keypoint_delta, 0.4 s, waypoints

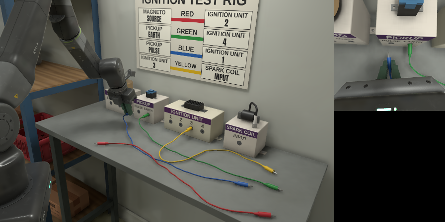R -159 438 1098, 20 92 34, 87 0 -49, 10. Camera 496, 1 37 93, 100 -2 0

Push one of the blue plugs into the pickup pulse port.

R506509514520499493501500498
